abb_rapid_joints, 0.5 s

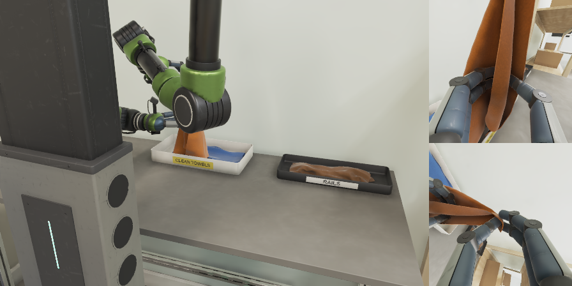R joints -60 -3 120 -35 -109 63, 433 13 339, 91 -30 -30, 30 -4 95, 0, tips 0 -6 146, 12 6 148, -12 4 147. L joints 2 -7 75 88 -96 -22, 454 10 190, 59 -81 1, -81 -59 0, 13, tips 0 16 146, 12 -14 146, -12 -15 147. Torso joints 834. Base. Camera -596 -514 566, 86 35 -37, 38 -93 0
T_ROB_R: MoveAbsJ [-60.4,-2.5,119.6,-34.8,-108.7,63.1], vmax, fine, tool0;
T_ROB_R: g_MoveTo 0.0;
T_ROB_R: Set_thumb [0.0,-5.9,146.2];
T_ROB_R: Set_index [11.5,5.6,148.0];
T_ROB_R: Set_middle [-11.5,3.7,146.9];
T_ROB_L: MoveAbsJ [2.1,-6.7,75.2,88.1,-95.7,-21.9], vmax, fine, tool0;
T_ROB_L: g_MoveTo 13.1;
T_ROB_L: Set_thumb [0.0,15.7,145.7];
T_ROB_L: Set_index [11.5,-14.5,146.3];
T_ROB_L: Set_middle [-11.5,-14.5,146.7];
Set_torso [834.5];
Set_base [0.0,0.0,0.0];

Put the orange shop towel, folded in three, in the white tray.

T_ROB_R: Set_thumb [0.0,12.2,136.7];
T_ROB_R: Set_index [11.5,-9.8,140.3];
T_ROB_R: Set_middle [-11.5,-8.8,140.4];
T_ROB_L: MoveAbsJ [2.7,-6.3,73.3,87.7,-96.1,-23.1], vmax, fine, tool0;
T_ROB_L: g_MoveTo 13.7;
T_ROB_L: Set_thumb [0.0,15.8,145.7];
T_ROB_L: Set_index [11.5,-14.0,146.6];
T_ROB_L: Set_middle [-11.5,-14.2,146.6];
Set_base [-0.1,0.0,0.0];
